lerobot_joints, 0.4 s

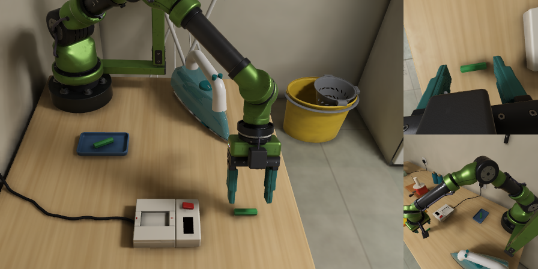R joints -47 49 5 71 -43 57 51, 424 410 66, 37 0 -93, 0 -100 0, 64. Camera 936 247 681, -75 8 -66, 5 100 6
{"j1.pos": -46.9, "j2.pos": 48.8, "j3.pos": 5.4, "j4.pos": 71.3, "j5.pos": -43.1, "j6.pos": 56.9, "j7.pos": 51.2, "grip.pos": 68}

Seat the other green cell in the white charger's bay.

{"j1.pos": -47.0, "j2.pos": 49.3, "j3.pos": 5.3, "j4.pos": 71.4, "j5.pos": -43.1, "j6.pos": 56.1, "j7.pos": 51.8, "grip.pos": 68}
